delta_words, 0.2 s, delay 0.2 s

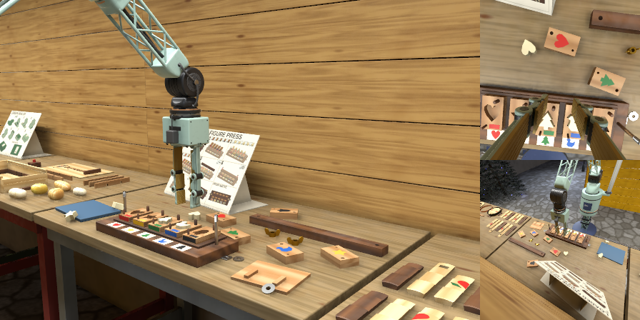R -159 349 1349, 0 100 0, 73 0 -68, 55. Base. Camera 1306, 0 17 98, 100 1 0

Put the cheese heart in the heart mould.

R right 5 down 6 away 111 cw 12 B500500500
